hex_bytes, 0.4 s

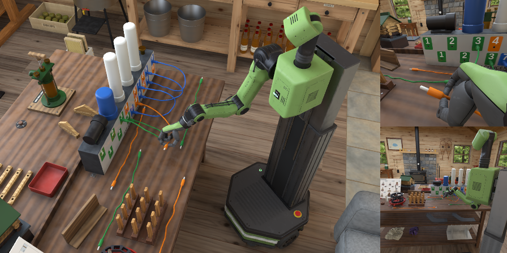R -110 1448 1094, -20 80 -57, -95 -1 31, 0, tips 18 37 106, 19 55 107, 7 44 67, -10 41 59. Base. Camera 2345, 0 76 65, 100 0 0

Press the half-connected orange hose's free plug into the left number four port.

8B296F5AF7B7852CB9FFF80F83F7E180E7C17E28018017DD80080D7EB800800800
